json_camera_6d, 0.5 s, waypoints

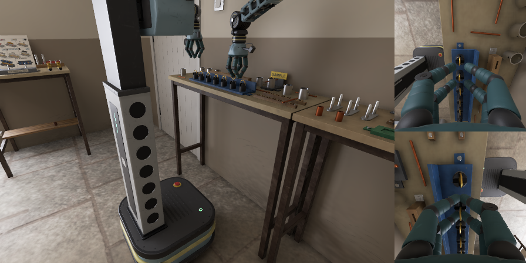R 182 -264 940, 1 90 43, -83 24 -50, 0, tips 19 -7 131, 19 6 132, -19 7 130, -19 -7 130. L -14 -439 1170, 2 91 42, 83 -25 50, 13, tips 19 15 131, 19 -15 131, -19 -15 131, -19 16 131. Base. Camera 1063, -1 -90 -43
{"right": {"position": [0.182, -0.264, 0.940], "rotation": [0.561, 0.351, -0.750, -0.828, 0.244, -0.505], "gripper": 0.000, "thumb": [0.019, -0.007, 0.131], "index": [0.019, 0.006, 0.132], "middle": [-0.019, 0.007, 0.130], "ring": [-0.019, -0.007, 0.130]}, "left": {"position": [-0.014, -0.439, 1.170], "rotation": [-0.564, -0.341, 0.752, 0.825, -0.252, 0.505], "gripper": 0.013, "thumb": [0.019, 0.015, 0.131], "index": [0.019, -0.015, 0.131], "middle": [-0.019, -0.015, 0.131], "ring": [-0.019, 0.016, 0.131]}, "base": [0.000, 0.000, 0.000]}

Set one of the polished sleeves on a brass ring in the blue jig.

{"right": {"position": [0.183, -0.248, 0.947], "rotation": [0.567, 0.345, -0.748, -0.824, 0.247, -0.511], "gripper": 0.000, "thumb": [0.019, -0.004, 0.130], "index": [0.019, 0.003, 0.130], "middle": [-0.019, 0.006, 0.130], "ring": [-0.019, -0.006, 0.130]}, "left": {"position": [-0.014, -0.439, 1.171], "rotation": [-0.563, -0.341, 0.753, 0.826, -0.253, 0.503], "gripper": 0.013, "thumb": [0.019, 0.015, 0.131], "index": [0.019, -0.015, 0.132], "middle": [-0.019, -0.015, 0.131], "ring": [-0.019, 0.016, 0.131]}, "base": [0.000, 0.000, 0.000]}
